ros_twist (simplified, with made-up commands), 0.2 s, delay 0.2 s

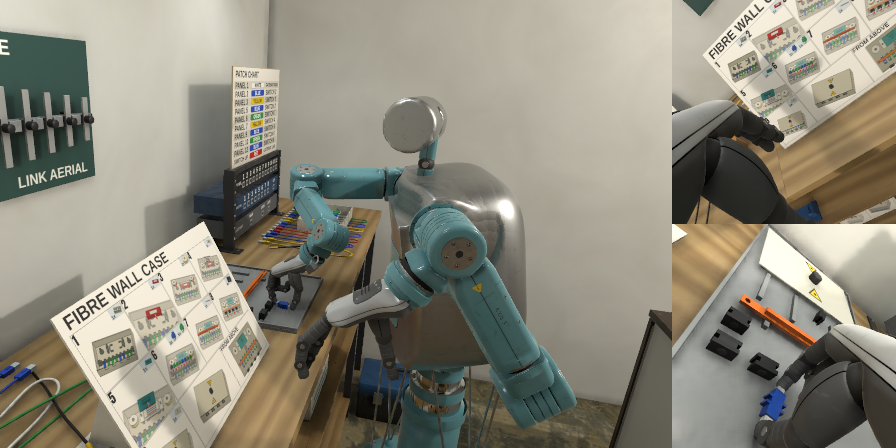R 417 28 22, 0 0 -100, 91 -41 0, 21, tips 15 22 124, 16 72 125, 7 44 70. L 271 541 199, 0 0 -100, -100 0 0, 96, tips 15 12 123, 21 -106 124, 4 -106 125. Base. Camera 305 1091 574, 0 -95 -30, -100 -3 8

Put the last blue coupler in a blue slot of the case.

right_twist: {linear: {x: 0.001, y: -0.001, z: 0.063}, angular: {x: 0.00, y: 0.00, z: 0.00}}
right_gripper: {position: 0.006}
right_thumb: {thumb_x: 0.000, thumb_y: 0.000, thumb_z: 0.000}
right_index: {index_x: 0.000, index_y: 0.000, index_z: 0.000}
right_middle: {middle_x: 0.000, middle_y: 0.000, middle_z: -0.007}
left_twist: {linear: {x: 0.000, y: 0.000, z: 0.000}, angular: {x: 0.00, y: 0.00, z: 0.00}}
left_gripper: {position: 0.096}
left_thumb: {thumb_x: 0.000, thumb_y: 0.000, thumb_z: 0.000}
left_index: {index_x: 0.000, index_y: 0.000, index_z: 0.000}
left_middle: {middle_x: 0.000, middle_y: 0.000, middle_z: 0.000}
cmd_vel: {linear: {x: 0.000, y: 0.000}, angular: {z: 0.00}}
